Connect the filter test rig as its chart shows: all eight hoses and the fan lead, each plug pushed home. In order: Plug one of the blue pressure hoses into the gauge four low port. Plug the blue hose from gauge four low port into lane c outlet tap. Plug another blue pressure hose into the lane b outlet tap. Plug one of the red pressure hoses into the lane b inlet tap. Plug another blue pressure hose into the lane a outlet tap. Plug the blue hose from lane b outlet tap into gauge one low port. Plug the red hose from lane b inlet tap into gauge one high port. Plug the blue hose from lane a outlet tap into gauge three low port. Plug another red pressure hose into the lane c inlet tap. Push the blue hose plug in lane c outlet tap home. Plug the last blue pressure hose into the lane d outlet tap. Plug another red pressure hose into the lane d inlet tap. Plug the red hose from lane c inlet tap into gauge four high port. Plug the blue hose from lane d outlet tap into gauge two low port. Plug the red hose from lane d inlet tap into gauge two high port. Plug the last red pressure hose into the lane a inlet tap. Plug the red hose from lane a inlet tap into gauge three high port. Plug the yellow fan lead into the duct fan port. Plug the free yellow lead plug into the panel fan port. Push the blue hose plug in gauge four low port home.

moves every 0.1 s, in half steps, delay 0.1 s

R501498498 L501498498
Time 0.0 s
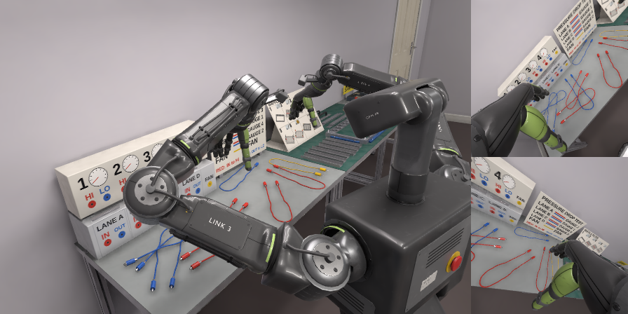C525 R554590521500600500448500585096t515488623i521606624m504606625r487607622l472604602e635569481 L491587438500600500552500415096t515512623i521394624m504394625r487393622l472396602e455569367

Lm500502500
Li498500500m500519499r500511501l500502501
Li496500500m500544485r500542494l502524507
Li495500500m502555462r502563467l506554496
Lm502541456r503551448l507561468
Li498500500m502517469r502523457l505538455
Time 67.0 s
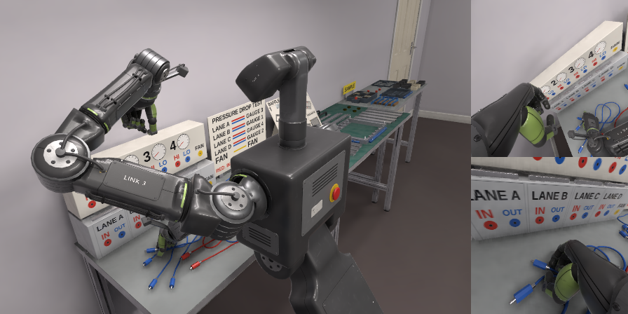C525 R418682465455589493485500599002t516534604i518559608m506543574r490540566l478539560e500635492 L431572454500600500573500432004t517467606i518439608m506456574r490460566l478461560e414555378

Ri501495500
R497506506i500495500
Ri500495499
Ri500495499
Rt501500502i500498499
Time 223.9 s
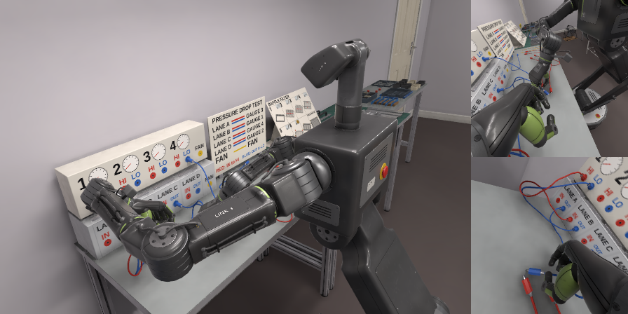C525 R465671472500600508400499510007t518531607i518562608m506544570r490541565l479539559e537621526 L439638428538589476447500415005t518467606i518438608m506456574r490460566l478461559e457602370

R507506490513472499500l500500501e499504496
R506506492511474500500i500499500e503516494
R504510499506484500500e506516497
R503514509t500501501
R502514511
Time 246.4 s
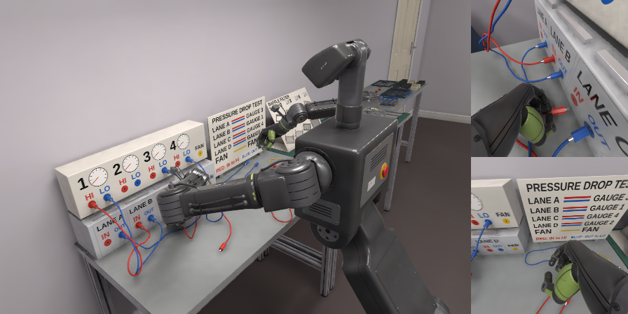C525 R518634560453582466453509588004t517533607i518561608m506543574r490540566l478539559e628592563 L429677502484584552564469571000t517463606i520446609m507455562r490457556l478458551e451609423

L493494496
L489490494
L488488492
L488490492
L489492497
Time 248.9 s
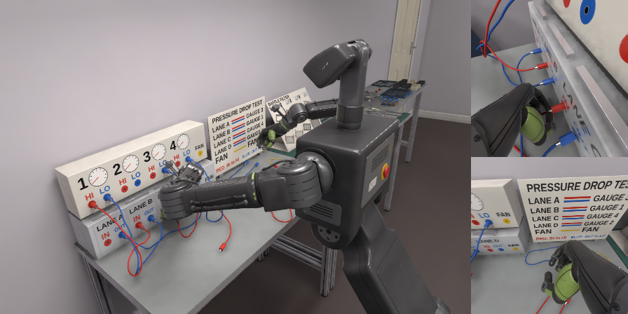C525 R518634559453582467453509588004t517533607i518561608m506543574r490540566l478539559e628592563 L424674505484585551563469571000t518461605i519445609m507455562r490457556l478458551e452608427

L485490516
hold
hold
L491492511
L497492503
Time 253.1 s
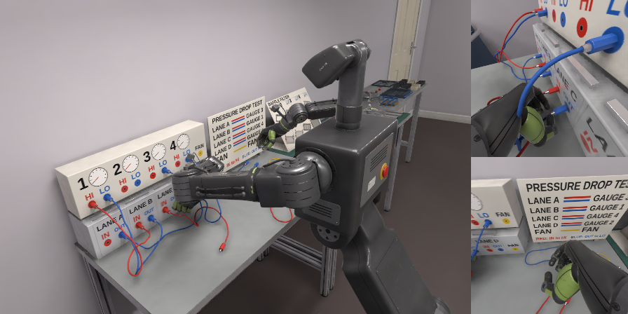C525 R518634560453582466453509588004t517533607i518561608m506543574r490540566l478539559e628593563 L434672513470588537567492574004t518467605i518440607m506456574r490460566l479461559e458608443

L499504501
L497500500
hold
hold
hold
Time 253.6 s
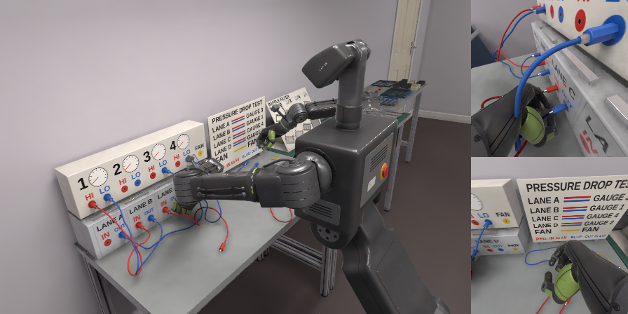C525 R518634560453581466453509588004t517533607i518561608m506543574r490540566l478539559e628593563 L433673514470588537567492574006t518468606i518438608m506456574r490460566l479461560e458608443

hold
L499498499
L497500500t500495500i500505500
hold
Li500505500
Lt500503500i501505500
Li501505500
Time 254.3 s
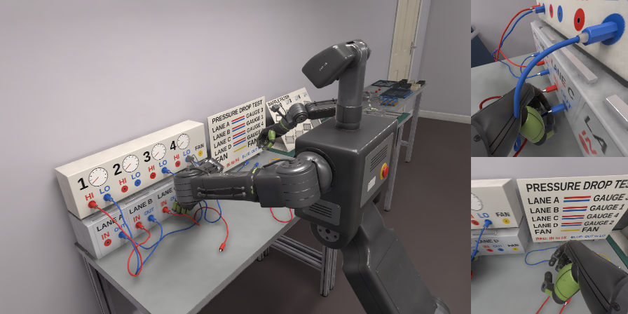C525 R518634560453581466453509588004t517533607i518561608m506543574r490540566l478539559e628593563 L433674514470588537567492574000t517465607i518443608m507456574r490460566l479461560e458608444

Lt500500499i500502499m500500499
Lt501495498i501503497m500500497r500500497l500500497
Ll501500497
Lt501494497i501505497m500500497r500500497
Lm500500497r500500497l501499498
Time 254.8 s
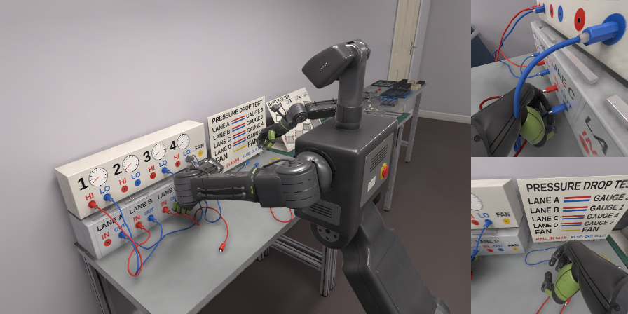C525 R518634560453581466453509588004t517533607i518561608m506543574r490540566l478539559e628593563 L433674514470588537567492574000t518465606i519444608m507456572r490460564l479461557e458609443

Lt501494498i501506497m500500497r500500497l501500498
Li501506497m500500497r500500497l500500498
Lt501494498i501507497m500500497r500500497l500500498
Lt501492497i501508496m500500497l500500498
Li502508495m500500497r500499497l500499498
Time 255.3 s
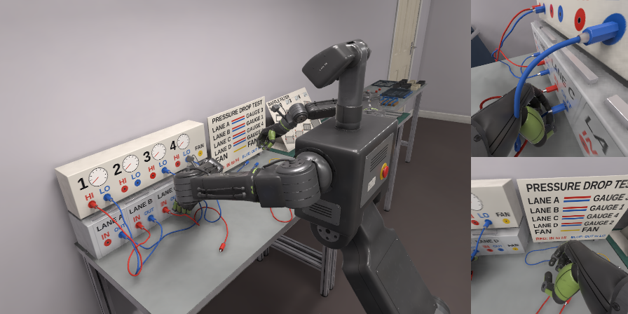C525 R518634560453581466453509588004t517533607i518561608m506543574r490540566l478539559e628593563 L433674514470588537567492574000t517464605i519445608m507456567r490460559l479460554e458609443

Lt501491496i502510494m500500497l500499498
Lt501490495i502511493
Lt501489494i501512492m500499498r499499499l500499499
L500496500i501513492l500499499
Lr500499499
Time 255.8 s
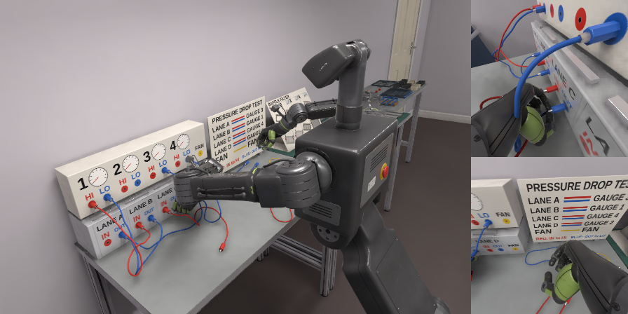C525 R518634560453582466453509588004t517533607i518561608m506543574r490540566l478539559e628593563 L433674514470588537567492574000t518462605i520445608m507455563r490459557l478459552e458609443

Lr500499499
L500498503
L498500504
L496498507
L491496511
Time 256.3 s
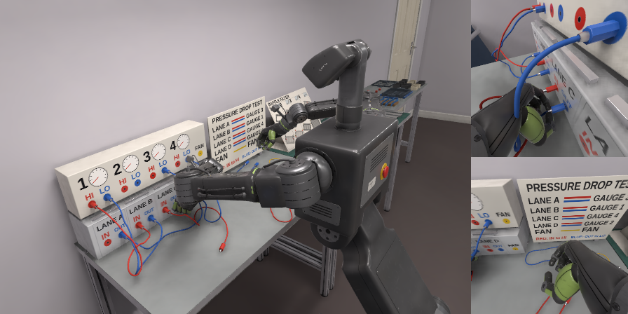C525 R518634560453581466453509588004t517533607i518561608m506543574r490540566l478539559e628593563 L433674514470588537567492574000t517462604i520445608m507455563r490458556l478458551e459609444

L490494512
L491494514
L490494515
L487494515
hold
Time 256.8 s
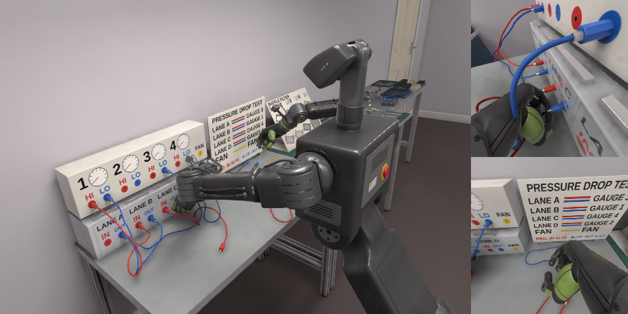C525 R518634559453581467453509588004t517533607i518561608m506543574r490540566l478539559e628593563 L432674515470588536566492574000t516461604i520445608m507455563r490458556l478458551e459609445

L488492514
L493494507
L499496499
L503496494
L506498492
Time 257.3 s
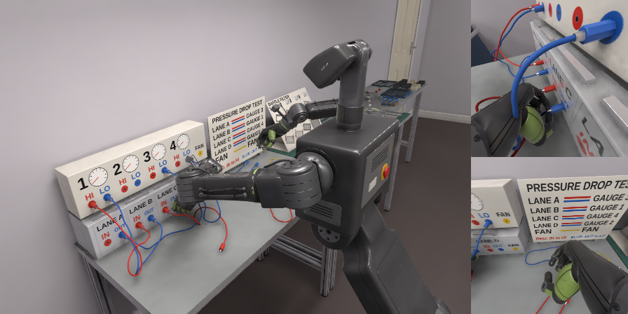C525 R518634560453582466453509588004t517533607i518561608m506543574r490540566l478539559e628593563 L432674515470588537567492574000t517461604i520446608m507455563r490458556l478458551e459609444

hold
hold
hold
hold
hold
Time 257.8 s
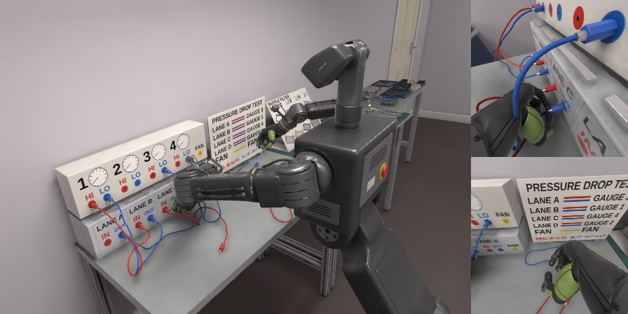C525 R518634560453581466453509588004t517533607i518561608m506543574r490540566l478539559e628593563 L433674514470588537567492574000t517461604i520446608m507455563r490458556l478458551e458609444

L500498497
hold
hold
hold
L500498497
hold
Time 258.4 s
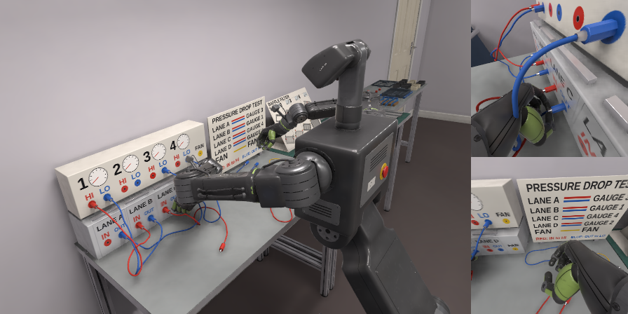C525 R518634560453581466453509588004t517533607i518561608m506543574r490540566l478539559e628593563 L432674514470588537567492574000t517461604i520446608m507455563r490458556l478458551e458609444

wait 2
Lt502490496r500499500
Lt502495498i501507495m500501503r500500502l500501501
Lt501504502i500497498m500502507r500501504l501502505
Lt500508503i499491499m500500508r500502508l501503506
Lt499509503i498490500m500499507r500501505l501501506
Li497492500m500500505
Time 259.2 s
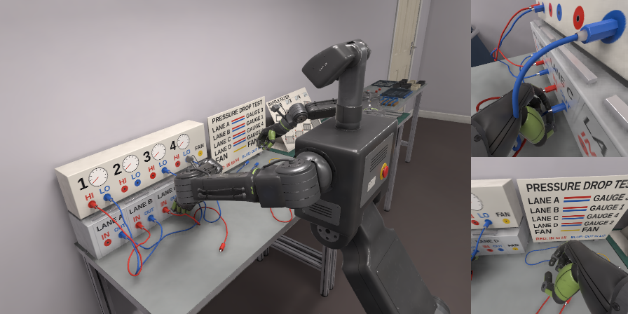C525 R518634560453581466453509588004t517533607i518561608m506543574r490540566l478539559e628593563 L432674514470588537567492574003t518467607i520440607m507456570r490459562l479461556e458609444

Lt500502499i498497500r500500502l500500502
Li499500500r500500502l500500502
L502492496r500500502l500500501
L507474490501500499500i500501500
L515454478503502497500r500501501
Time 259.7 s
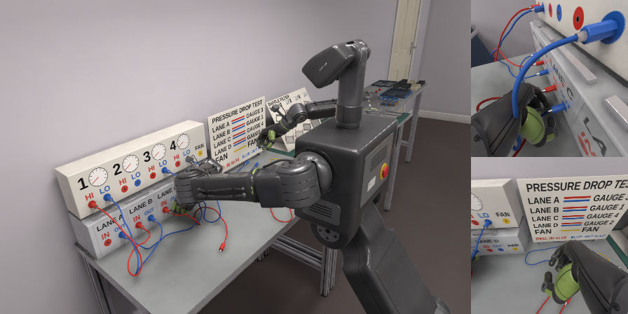C525 R518634560453581466453509588004t517533607i518561608m506543574r490540566l478539559e628593563 L433673514470588537567492574009t517470606i517435608m507457574r490459565l479461560e458608443

L517442454506508495500
L519440430509516492500
L523444419507526493500e461462400
L531448419503532497500t500499500
L541448429499538501500t500496499i500504499m500500499r500500499l500500499
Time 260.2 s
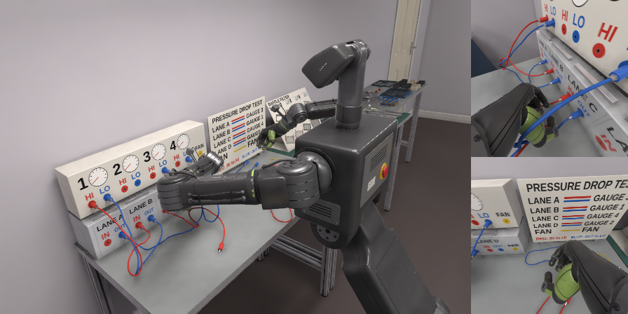C525 R518634560453581466453509588004t517533607i518561608m506543574r490540566l478539559e628592563 L439658499480587546577484562009t518470606i518436608m507457574r490460566l479461560e448599419

L552448444496542504500t500498500i500501500m499500500r500499500l501500500
L562452467496546507500t500496498i501504498m500500499r500499499l500500499
L568458488494550508500t500500501i500500501m500500501r500500501l500500501e498470477
L573464511495550510500t500498499i500504499m500500499r500500499l500500499
L576470525495548510500t501493498i501508497m500500497r500500497l500500497
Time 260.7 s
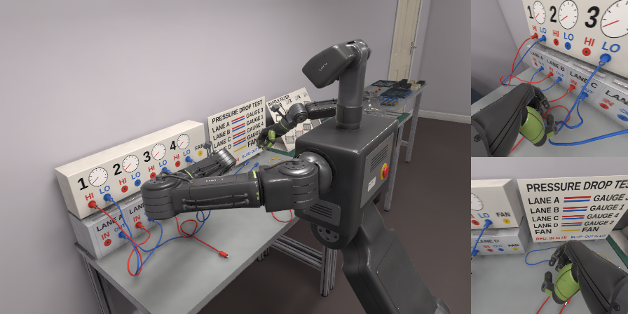C525 R518634560453582466453509588004t517533607i518561608m506543574r490540566l478539559e628592563 L456646490495588547596492525004t518466606i518438607m506457573r490460566l479461559e447592408

L572476534495546510500t500499499i500502499m500499500r499500500l501500500
L562480535498540510500t500503502i500497502m500500502r500500502l500500501
L546486526500528506500i499495503m500500502r500500502e503488527
L529490514500518503500m500500501r500500501l500500501
L514494506501510501500m500500501
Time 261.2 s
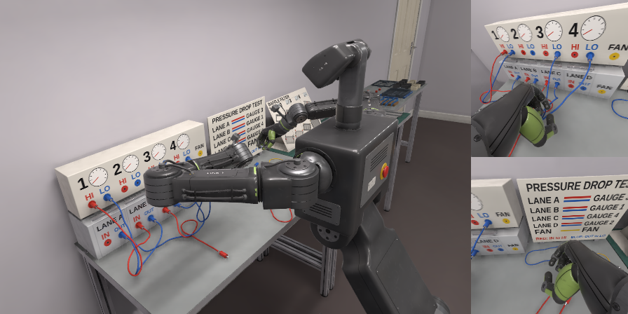C525 R518634560453582466453509588004t517533607i518561608m506543574r490540566l478539559e628593563 L472641498505589545600500490004t518467606i518439608m506457574r490460566l478461559e448589416

hold
hold
hold
hold
B500499500
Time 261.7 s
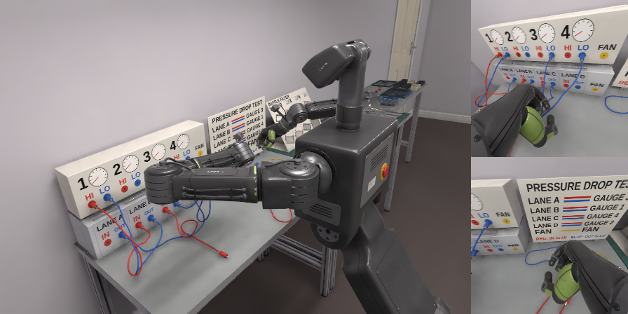C525 R518634560453582466453509588004t517533607i518561608m506543574r490540566l478539559e628593563 L473640499506589545599500487004t518467607i518439608m507457574r490460566l479461560e448589416

B501492500
B503481500
B505468499
B506458499
B507450499
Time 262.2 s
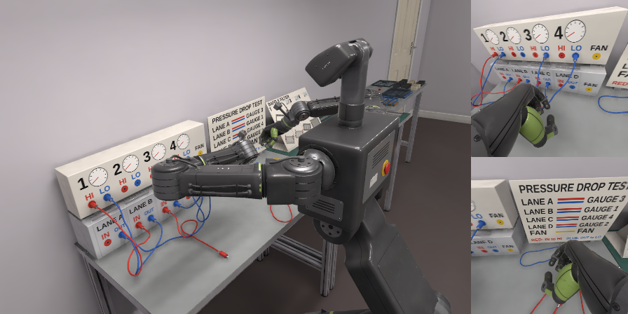C525 R525634570453582467453509588004t517533607i518561608m506543574r490540566l478539559e636593573 L480641509506589546599500487004t518467607i518439608m507457574r490460566l479461560e455589427

B508446499
B509446499
B508449499
B507455499
B505465499
